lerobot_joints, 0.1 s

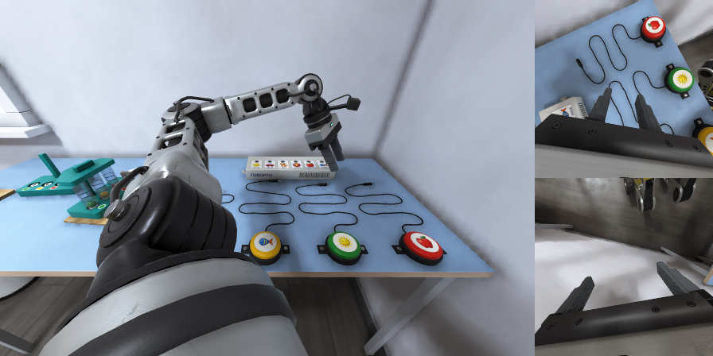R joints -10 124 33 108 -51 97 -146, 341 -316 263, 0 0 -100, 0 100 0, 110. L joints 124 84 -111 98 -71 75 -50, 450 397 157, 38 -34 -86, -86 -48 -19, 42. Torso joints 238. Base. Head 64 33. Camera 79 80 392, 37 75 -54, 90 -44 0
{"right_j1.pos": -9.7, "right_j2.pos": 124.4, "right_j3.pos": 33.4, "right_j4.pos": 108.0, "right_j5.pos": -51.0, "right_j6.pos": 96.9, "right_j7.pos": -146.2, "right_grip.pos": 100, "left_j1.pos": 124.3, "left_j2.pos": 84.2, "left_j3.pos": -111.2, "left_j4.pos": 98.4, "left_j5.pos": -70.6, "left_j6.pos": 75.3, "left_j7.pos": -49.6, "left_grip.pos": 38, "t1.pos": 238.5, "forward.pos": 0.0, "left.pos": 0.0, "turn_left.pos": 0.0, "pan.pos": 64.1, "tilt.pos": 33.0}

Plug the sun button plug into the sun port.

{"right_j1.pos": -9.7, "right_j2.pos": 124.4, "right_j3.pos": 33.4, "right_j4.pos": 108.0, "right_j5.pos": -51.0, "right_j6.pos": 96.9, "right_j7.pos": -146.2, "right_grip.pos": 100, "left_j1.pos": 122.9, "left_j2.pos": 87.6, "left_j3.pos": -111.1, "left_j4.pos": 96.7, "left_j5.pos": -72.0, "left_j6.pos": 73.1, "left_j7.pos": -45.3, "left_grip.pos": 38, "t1.pos": 238.5, "forward.pos": -0.2, "left.pos": -0.1, "turn_left.pos": 0.0, "pan.pos": 63.9, "tilt.pos": 32.9}
